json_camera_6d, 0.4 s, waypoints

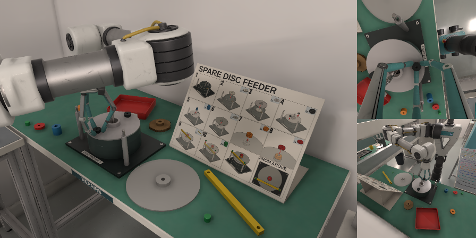R -261 35 974, 0 86 51, -99 7 -12, 19, tips 0 -16 198, 14 8 199, -14 8 199. Base. Camera 627, 0 -86 -51
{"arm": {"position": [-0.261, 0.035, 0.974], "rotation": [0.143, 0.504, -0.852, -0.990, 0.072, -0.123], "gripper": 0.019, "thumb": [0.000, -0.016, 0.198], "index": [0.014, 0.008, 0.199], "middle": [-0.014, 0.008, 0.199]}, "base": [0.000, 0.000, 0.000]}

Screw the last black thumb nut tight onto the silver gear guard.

{"arm": {"position": [-0.261, 0.035, 0.974], "rotation": [-0.638, 0.389, -0.665, -0.770, -0.327, 0.548], "gripper": 0.007, "thumb": [0.000, -0.017, 0.198], "index": [0.014, 0.009, 0.199], "middle": [-0.015, 0.008, 0.199]}, "base": [0.000, 0.000, 0.000]}
